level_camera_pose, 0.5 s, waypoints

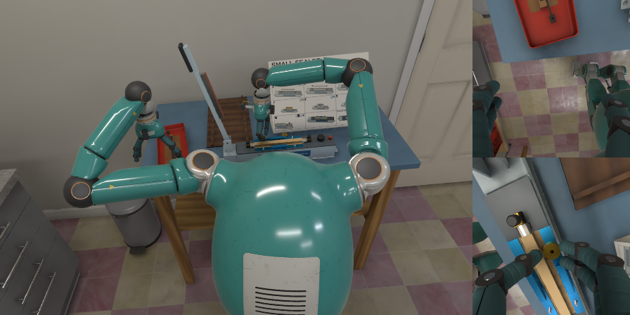R 44 729 956, -2 100 0, 28 1 96, 21, tips 0 -20 145, 12 18 146, -12 18 146. L -309 652 770, 0 100 0, 99 0 -11, 126, tips 0 75 145, 12 -74 147, -12 -74 147. Base. Camera 826, -5 66 75, 100 8 0
R511682489498600500528501596021t500500500i500500500m500500500 L423663443500600500599500489126t500500500i500500500m500500500 B500500500

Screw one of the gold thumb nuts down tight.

R511682489498600499421499561014t500505499i500497499m500496499
